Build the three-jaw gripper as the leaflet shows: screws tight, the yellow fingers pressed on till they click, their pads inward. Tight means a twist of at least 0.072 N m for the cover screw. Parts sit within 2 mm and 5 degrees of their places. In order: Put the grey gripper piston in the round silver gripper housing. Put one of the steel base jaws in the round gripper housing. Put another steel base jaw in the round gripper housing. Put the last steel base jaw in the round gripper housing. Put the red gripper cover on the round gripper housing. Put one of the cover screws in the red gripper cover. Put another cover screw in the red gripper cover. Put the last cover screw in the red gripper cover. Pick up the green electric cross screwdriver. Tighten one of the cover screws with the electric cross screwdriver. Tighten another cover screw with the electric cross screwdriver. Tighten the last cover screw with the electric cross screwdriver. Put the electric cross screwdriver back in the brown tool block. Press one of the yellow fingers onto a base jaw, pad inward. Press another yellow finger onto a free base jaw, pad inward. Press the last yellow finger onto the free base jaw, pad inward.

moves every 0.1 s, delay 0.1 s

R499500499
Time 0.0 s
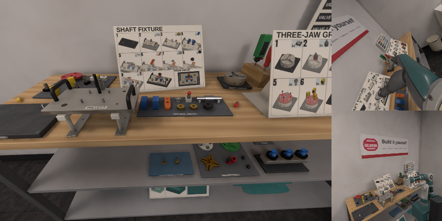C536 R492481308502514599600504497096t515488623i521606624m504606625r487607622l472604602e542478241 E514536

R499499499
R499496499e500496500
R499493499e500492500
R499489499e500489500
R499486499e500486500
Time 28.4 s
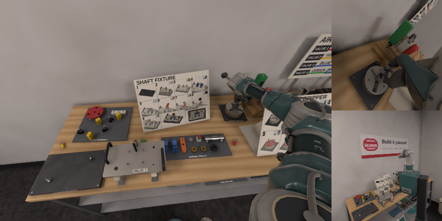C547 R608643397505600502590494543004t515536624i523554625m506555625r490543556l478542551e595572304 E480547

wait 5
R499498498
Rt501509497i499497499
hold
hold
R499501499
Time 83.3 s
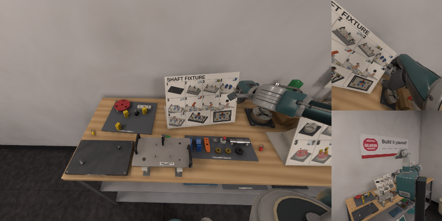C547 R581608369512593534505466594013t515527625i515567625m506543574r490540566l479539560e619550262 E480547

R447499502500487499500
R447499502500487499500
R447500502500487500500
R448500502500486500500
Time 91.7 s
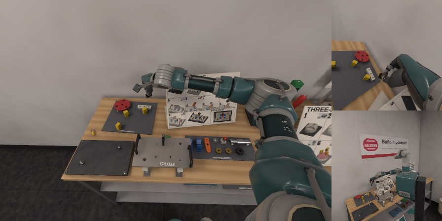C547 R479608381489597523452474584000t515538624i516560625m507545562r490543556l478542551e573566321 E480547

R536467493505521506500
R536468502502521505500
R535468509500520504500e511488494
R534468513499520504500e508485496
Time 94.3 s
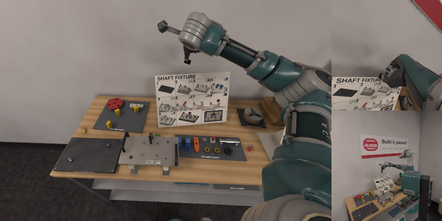C547 R523569392497593535536468588000t516537624i516559625m507545562r490543556l478542551e587555314 E480547

B478452507
B478453507
B478455507
B480458506
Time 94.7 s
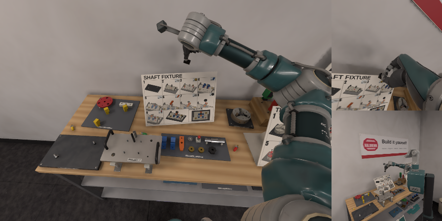C547 R522569392497593535536468588000t516537624i516559625m507545562r490543556l478542551e588554314 E480547

B483462506
B485468505
B488475504
B491483503
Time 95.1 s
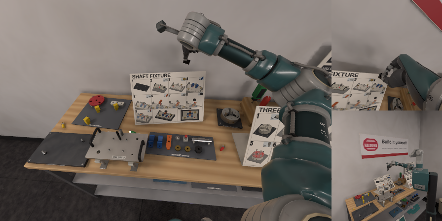C547 R522569392497594535536468588000t516537624i516559625m507545562r490543556l478542551e586554315 E480547

B496490501
hold
hold
hold
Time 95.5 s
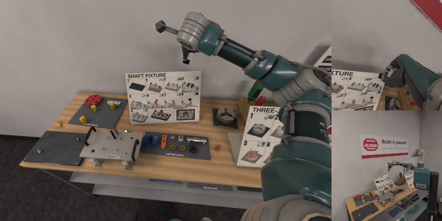C547 R521569392497593535536468588000t516537624i516559625m507545562r490543556l478542551e584554315 E480547

hold
hold
hold
hold
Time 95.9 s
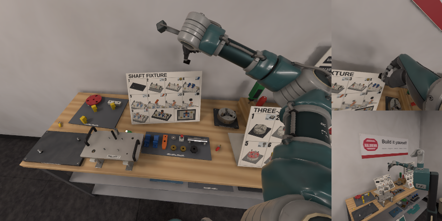C547 R522569392497593535536468588000t516537624i516559625m507545562r490543556l478542551e586554314 E480547

hold
R505504498500503501500
R512510498500507502500
R519516499500511502500t501510497
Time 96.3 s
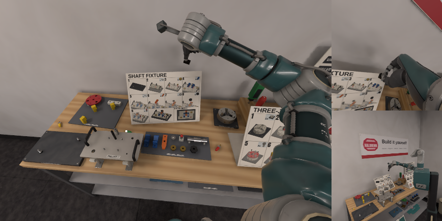C547 R523570392497594535537468587000t516537624i516559625m507545562r490543556l478542551e586555314 E480547

R523519499500513503500
R528525499500516504500
R534528499500520504500
R536531499500521505500
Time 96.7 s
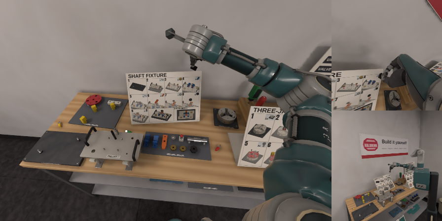C547 R533578392499593536555471579000t515537624i516559625m507545562r490543556l478542551e589558312 E480547

R537532499500521505500
R536532499499521505500e505507495
R536531500499521504500e504506496
R536531500498521504500e503505497
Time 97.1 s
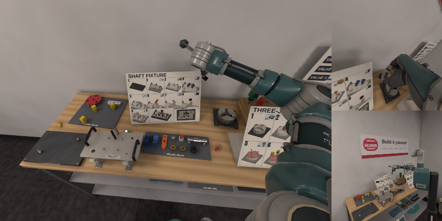C547 R549592393503594535578476558000t515537624i516559625m507545562r490543556l478542551e592562309 E480547

R537532500496521505500e500509499
R537531500493521505500e497507502
R536531501492521505500
R536530501491521505500
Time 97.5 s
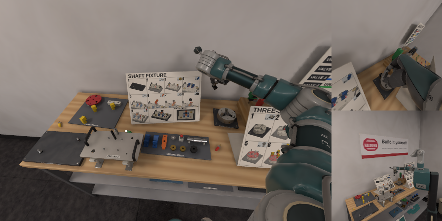C547 R565606393506596528593485532000t515537624i516559625m507545562r490543556l478542551e593565308 E480547

R537530501491521505500
R537530501491521504500
R536531501492520504500
R534534500492519505500
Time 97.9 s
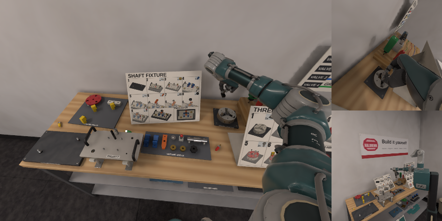C547 R581619394505599513600494503000t515537624i516559625m507545562r490543556l478542551e589568311 E480547

R530535500493517504500
R519533499496511502500
R508528499
R502521498500501500500
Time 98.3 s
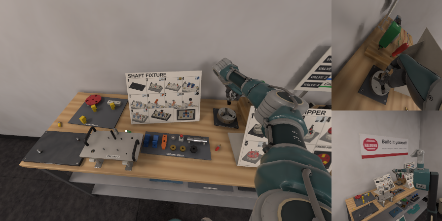C547 R593634394501600502598500480000t515537624i516559625m507545562r490543556l478542551e580573315 E480547

R500515498
R499511498
R499508498
R499504498
